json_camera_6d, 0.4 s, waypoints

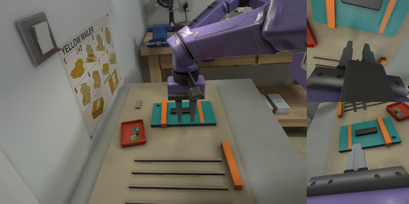R 131 -83 757, -2 87 -49, -99 4 12, 0. L 95 42 596, 9 83 55, 99 -3 -12, 26. Base. Camera 449, -10 -83 -55
{"right": {"position": [0.131, -0.083, 0.757], "rotation": [-0.123, -0.490, -0.863, -0.992, 0.040, 0.118], "gripper": 0.000}, "left": {"position": [0.095, 0.042, 0.596], "rotation": [0.081, -0.559, 0.826, 0.993, -0.031, -0.118], "gripper": 0.026}, "base": [0.000, 0.000, 0.000]}

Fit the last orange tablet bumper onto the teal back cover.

{"right": {"position": [0.131, -0.083, 0.757], "rotation": [-0.123, -0.489, -0.864, -0.992, 0.040, 0.118], "gripper": 0.000}, "left": {"position": [0.175, 0.108, 0.504], "rotation": [0.090, -0.556, 0.826, 0.991, -0.035, -0.132], "gripper": 0.026}, "base": [0.000, 0.000, 0.000]}
